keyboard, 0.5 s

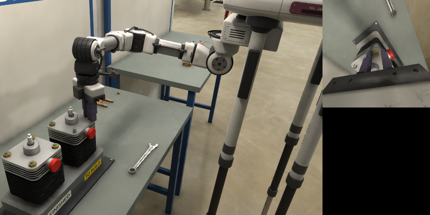R -198 471 775, 1 100 0, 72 -1 -70, 26. Base. Camera 695, 4 48 88, 100 -8 0

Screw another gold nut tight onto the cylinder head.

> e2 x26
